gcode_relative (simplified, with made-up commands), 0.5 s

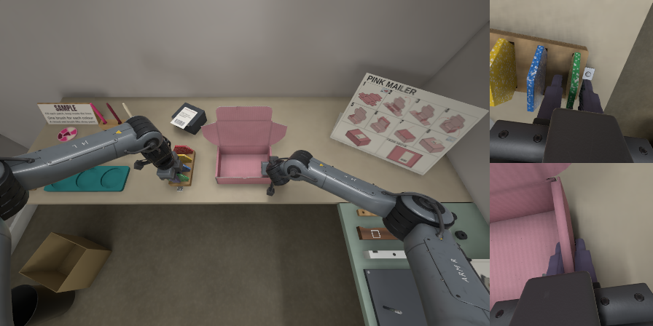R 603 -110 28, 57 1 -82, 1 -100 0, 13. L 531 274 65, 0 0 -100, -100 0 0, 26. Base. Head 0 62. Camera 224 0 754, 47 0 -88, 0 -100 0

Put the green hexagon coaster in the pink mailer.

T1 G91 G1 X0.0 Y0.0 Z0.0 A0.0 B0.0 C0.0 S6.7
T2 G91 G1 X0.0 Y0.0 Z0.0 A0.0 B0.0 C0.0 S0.0
